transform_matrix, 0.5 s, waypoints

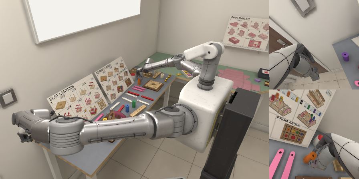R 813 -541 860, 0 0 -100, 98 -21 0, 15, tips 15 27 134, 17 70 135, 7 47 80, -11 43 71. L 703 548 973, 0 0 -100, -90 -43 0, 6, tips 17 -34 123, 18 -67 124, 7 -47 80, -11 -43 71. Base. Camera -120 757 1720, 52 -68 -52, -79 -61 2
right matrix: 0.211 0.977 -0.003 0.813 0.977 -0.211 0.000 -0.541 0.000 -0.003 -1.000 0.860; gripper: 0.015; thumb: 0.015 0.027 0.134; index: 0.017 0.070 0.135; middle: 0.007 0.047 0.080; ring: -0.011 0.043 0.071
left matrix: 0.427 -0.904 0.005 0.703 -0.904 -0.427 -0.003 0.548 0.004 -0.003 -1.000 0.973; gripper: 0.006; thumb: 0.017 -0.034 0.123; index: 0.018 -0.067 0.124; middle: 0.007 -0.047 0.080; ring: -0.011 -0.043 0.071
base: 0.000 0.000 0.000

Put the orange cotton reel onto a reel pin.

right gripper: 0.000; thumb: 0.018 0.060 0.122; index: 0.022 0.037 0.121; middle: 0.007 0.047 0.075; ring: -0.011 0.044 0.067
left matrix: 0.427 -0.904 0.005 0.703 -0.904 -0.427 -0.002 0.548 0.004 -0.003 -1.000 0.973; index: 0.018 -0.066 0.124
